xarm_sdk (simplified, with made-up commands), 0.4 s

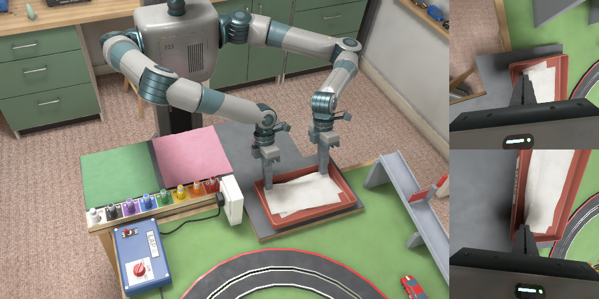R 666 136 34, 38 0 -93, 93 -1 38, 2. L 666 350 31, 37 0 -93, 93 0 37, 2. Camera 1376 -290 1130, -62 23 -75, 33 94 1
right.set_servo_cartesian([665.6, 136.2, 34.0, 157.8, -0.2, 89.5])
right.set_gripper_position(15)
left.set_servo_cartesian([666.5, 349.9, 31.3, 158.4, 0.2, 89.8])
left.set_gripper_position(15)

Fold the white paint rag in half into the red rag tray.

right.set_servo_cartesian([666.4, 137.0, 39.1, 157.7, -0.2, 89.5])
right.set_gripper_position(4)
left.set_servo_cartesian([668.1, 350.3, 36.5, 158.3, 0.2, 89.8])
left.set_gripper_position(6)
